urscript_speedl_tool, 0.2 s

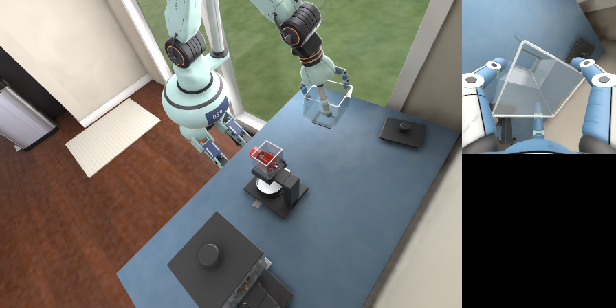R 194 521 571, 34 94 -5, 72 -29 -63, 114, tips 0 -66 147, 56 31 147, -56 31 147. Base. Camera 686, -17 78 60, 98 22 0

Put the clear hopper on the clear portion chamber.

speedl(in_tool([-0.109, 0.051, -0.232, -0.14, -0.21, 0.80]), a=5)
rq_move(78)
set_thumb([0.000, 0.000, 0.000])
set_index([0.000, 0.000, 0.000])
set_middle([0.000, 0.000, 0.000])
set_base([0.000, 0.000, 0.00])
